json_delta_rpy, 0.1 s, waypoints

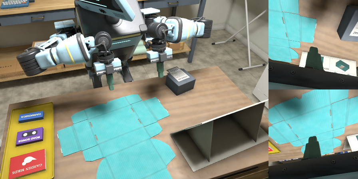R 499 -123 173, 34 0 -94, 1 100 0, 0. L 498 124 173, 34 0 -94, 0 100 0, 0. Base. Camera 1188 -281 815, -68 26 -68, 36 93 1

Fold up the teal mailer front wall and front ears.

{"right": {"position": {"x": 0.3, "y": 0.1, "z": -0.1}, "rotation": {"roll": 0.5, "pitch": 0.2, "yaw": 0.1}}, "left": {"position": {"x": 0.1, "y": -1.0, "z": 0.6}}, "base": {"forward": 2.3, "left": -39.4, "turn_left": -0.4}}
